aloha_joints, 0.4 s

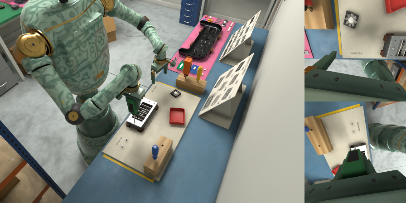R joints 46 16 -50 105 156 162 79, 404 -86 238, -1 0 -100, -100 0 1, 42. L joints 30 47 -47 109 89 -114 70, 378 266 132, 0 0 -100, -22 -98 0, 110. Torso joints 458. Base. Camera 803 -659 1057, -30 59 -75, 89 46 1
[0.518, 0.816, -0.812, 1.905, 1.545, -1.986, 1.226, 1.00, 0.810, 0.288, -0.873, 1.837, 2.716, 2.833, 1.386, 0.38, 0.458, 0.000, 0.000, 0.000]

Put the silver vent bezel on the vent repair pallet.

[0.670, 0.655, -0.954, 1.933, 1.638, -2.161, 1.096, 1.00, 0.859, 0.430, -0.745, 1.764, 2.803, 2.809, 1.204, 0.29, 0.458, 0.000, 0.000, 0.000]
